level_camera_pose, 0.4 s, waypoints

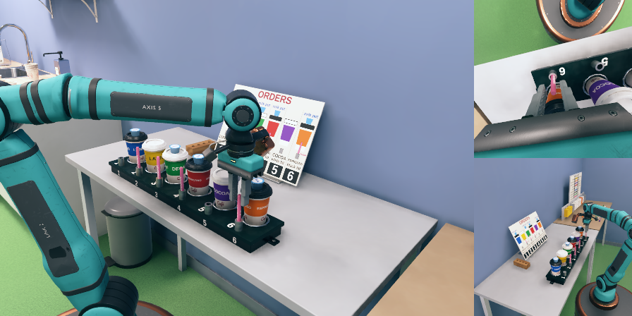R 15 440 824, 0 100 0, -72 0 70, 28. Base. Camera 572, 1 37 93, 100 -2 0
R504610456500600500428500570028 B500500500

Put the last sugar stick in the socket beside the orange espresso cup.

R498586450500600500428500570077
